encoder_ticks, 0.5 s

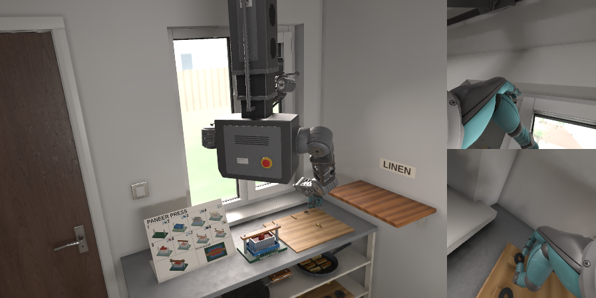R joints 33 5 -49 47 -11 -63 89, 604 -148 30, 1 0 -100, 77 -64 0, 7, tips 18 30 106, 18 61 108, 6 44 65, -10 41 58. L joints 84 -2 -51 107 -72 -101 54, 436 84 967, 83 53 15, 40 -39 -83, 96, tips 15 12 123, 21 -106 124, 4 -106 125, -13 -107 122. Torso joints 599. Base. Camera -1213 -425 982, 86 42 -28, 42 -90 -7
2424,2101,1486,2586,1925,1331,3056,7,18,30,106,18,61,108,6,44,65,-10,41,58,2999,2031,1472,3264,1224,901,2667,96,15,12,123,21,-106,124,4,-106,125,-13,-107,122,599,0,0,2048

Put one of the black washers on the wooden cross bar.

2418,2112,1490,2616,1929,1313,3047,6,17,30,105,18,58,107,6,44,67,-10,42,59,2999,2031,1472,3264,1224,901,2667,96,15,12,123,21,-106,124,4,-106,125,-13,-107,122,599,0,0,2048
